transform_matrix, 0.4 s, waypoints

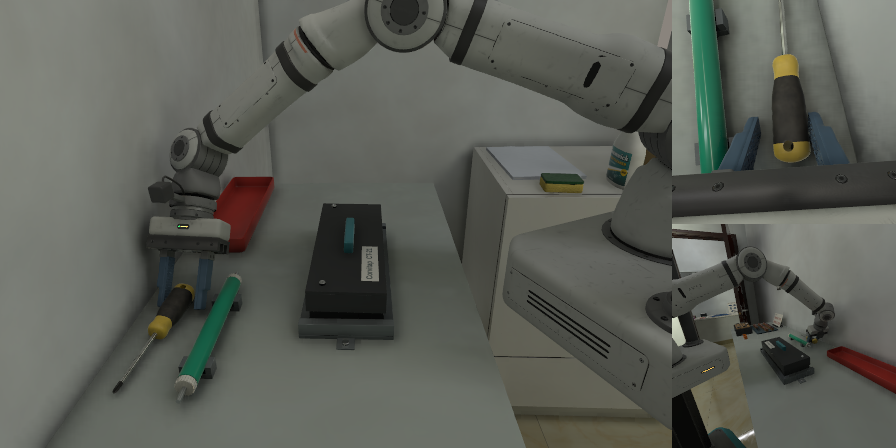R 326 642 18, -49 30 -82, 53 85 -1, 46. Base. Camera -323 661 422, 84 -35 -43, -39 -92 -2
matrix: -0.691 0.529 -0.492 0.326 0.435 0.848 0.301 0.642 0.577 -0.006 -0.817 0.018; gripper: 0.046
base: 0.000 0.000 0.000

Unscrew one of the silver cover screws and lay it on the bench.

matrix: -0.691 0.529 -0.492 0.327 0.436 0.848 0.301 0.642 0.577 -0.006 -0.817 0.059
